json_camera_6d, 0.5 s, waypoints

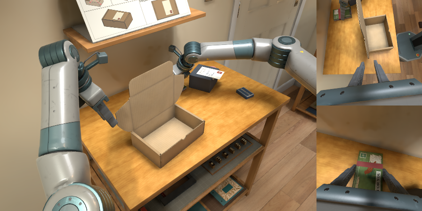R 51 -102 1176, -34 43 83, 72 -45 53, 99. L -154 42 740, 27 58 77, 69 44 -58, 36. Base. Camera 668, -3 -78 -62
{"right": {"position": [0.051, -0.102, 1.176], "rotation": [-0.603, -0.782, 0.157, 0.720, -0.449, 0.529], "gripper": 0.099}, "left": {"position": [-0.154, 0.042, 0.740], "rotation": [0.674, -0.684, 0.278, 0.686, 0.440, -0.580], "gripper": 0.036}, "base": [0.000, 0.000, 0.000]}

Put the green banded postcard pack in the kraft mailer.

{"right": {"position": [0.074, -0.134, 1.111], "rotation": [-0.536, -0.813, 0.230, 0.787, -0.382, 0.485], "gripper": 0.090}, "left": {"position": [-0.154, 0.042, 0.740], "rotation": [0.674, -0.684, 0.279, 0.686, 0.439, -0.580], "gripper": 0.036}, "base": [0.000, 0.000, 0.000]}
